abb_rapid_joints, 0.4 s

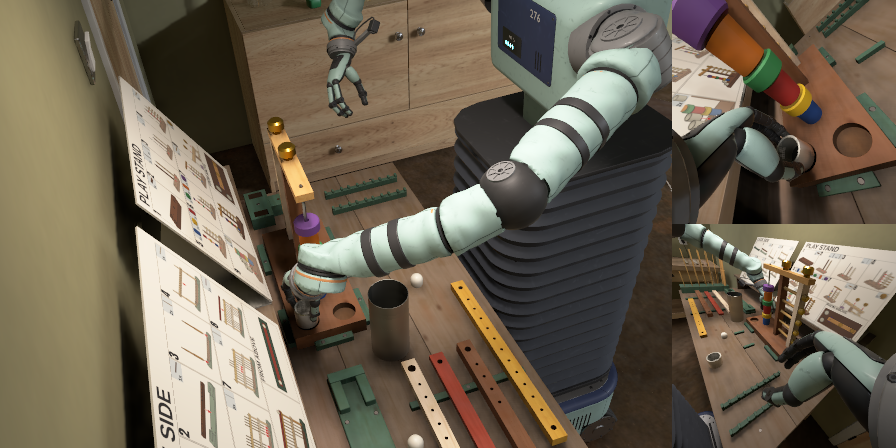R joints 52 95 -71 128 127 -26 6, 347 -210 202, -29 50 -82, 87 50 0, 40, tips 13 13 104, 18 66 105, 3 66 105. L joints 68 42 -81 53 140 -53 -54, 586 184 64, 1 0 -100, -34 94 0, 34, tips 12 -15 104, 18 -62 105, 4 -61 105. Torso joints 308. Base. Camera 691 941 882, -18 -75 -64, -95 30 -9
T_ROB_R: MoveAbsJ [51.8,94.7,-71.0,128.1,127.3,-25.8,5.8], vmax, fine, tool0;
T_ROB_R: g_MoveTo 40.2;
T_ROB_R: Set_thumb [12.9,12.9,104.5];
T_ROB_R: Set_index [17.6,65.5,105.3];
T_ROB_R: Set_middle [3.0,65.8,105.3];
T_ROB_L: MoveAbsJ [68.5,42.2,-81.4,53.2,140.5,-52.8,-53.9], vmax, fine, tool0;
T_ROB_L: g_MoveTo 33.6;
T_ROB_L: Set_thumb [11.6,-15.4,104.4];
T_ROB_L: Set_index [17.6,-61.9,105.3];
T_ROB_L: Set_middle [3.5,-61.4,105.2];
Set_torso [307.9];
Set_base [0.0,0.0,0.0];

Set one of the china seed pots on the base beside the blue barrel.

T_ROB_R: g_MoveTo 40.1;
T_ROB_R: Set_thumb [12.2,13.0,104.5];
T_ROB_R: Set_index [17.7,66.1,105.3];
T_ROB_R: Set_middle [3.0,65.3,105.3];
T_ROB_L: MoveAbsJ [67.2,41.4,-80.8,52.2,139.9,-51.8,-55.6], vmax, fine, tool0;
T_ROB_L: g_MoveTo 19.0;
T_ROB_L: Set_thumb [11.6,-25.7,103.2];
T_ROB_L: Set_index [17.2,-55.2,104.2];
T_ROB_L: Set_middle [3.2,-57.5,104.2];
Set_base [0.1,-0.1,0.0];
